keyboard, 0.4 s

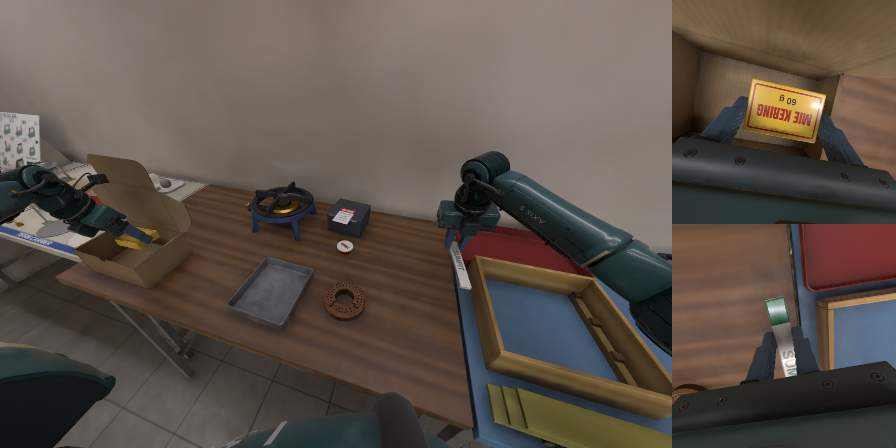R 299 377 422, 10 99 13, 97 -7 -22, 21. L -541 383 460, 18 91 37, 95 -7 -30, 84. Base. Head 13 37. Camera 493, 0 60 80, 100 0 0

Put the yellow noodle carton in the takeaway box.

R> x2 L> d7 f51 w11 x2
